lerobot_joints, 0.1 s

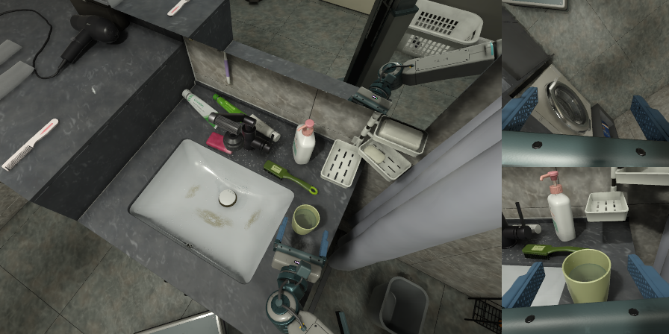R joints -49 63 120 -44 -62 -63, 376 -576 125, 79 -55 -28, -58 -82 0, 98. L joints -18 144 122 132 -48 25, 451 378 384, 0 0 -100, 0 100 0, 110. Torso joints 834. Camera 256 -412 824, 43 -10 -90, -26 -96 -2
{"right_j1.pos": -49.0, "right_j2.pos": 63.5, "right_j3.pos": 120.1, "right_j4.pos": -44.4, "right_j5.pos": -61.9, "right_j6.pos": -63.3, "right_grip.pos": 89, "left_j1.pos": -17.9, "left_j2.pos": 144.3, "left_j3.pos": 121.9, "left_j4.pos": 131.6, "left_j5.pos": -48.0, "left_j6.pos": 24.6, "left_grip.pos": 100, "t1.pos": 834.1}

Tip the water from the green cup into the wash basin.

{"right_j1.pos": -46.5, "right_j2.pos": 60.4, "right_j3.pos": 117.9, "right_j4.pos": -45.0, "right_j5.pos": -58.8, "right_j6.pos": -65.4, "right_grip.pos": 89, "left_j1.pos": -17.9, "left_j2.pos": 144.3, "left_j3.pos": 122.0, "left_j4.pos": 131.6, "left_j5.pos": -48.0, "left_j6.pos": 24.6, "left_grip.pos": 100, "t1.pos": 833.9}
